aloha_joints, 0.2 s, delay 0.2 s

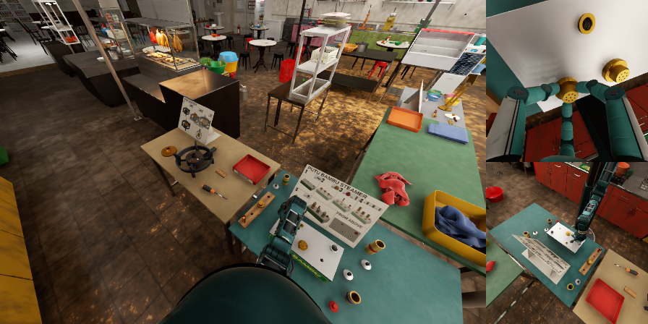R joints 27 24 63 14 -69 141, 457 -198 119, -31 -4 -95, -94 -14 31, 33, tips 0 -23 150, 22 13 151, -23 13 152. Torso joints 835. Base. Camera 111 4 971, 69 4 -72, 6 -100 0
[0.479, 0.418, 1.092, 0.239, -1.203, 2.467, 0.22, 0.000, -0.023, 0.150, 0.022, 0.013, 0.151, -0.023, 0.013, 0.152, 0.835, 0.000, 0.000, 0.000]

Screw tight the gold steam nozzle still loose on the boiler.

[0.465, 0.383, 1.146, 0.384, -1.530, 1.562, 0.24, 0.000, -0.026, 0.151, 0.023, 0.013, 0.151, -0.023, 0.013, 0.152, 0.835, 0.000, 0.000, 0.000]
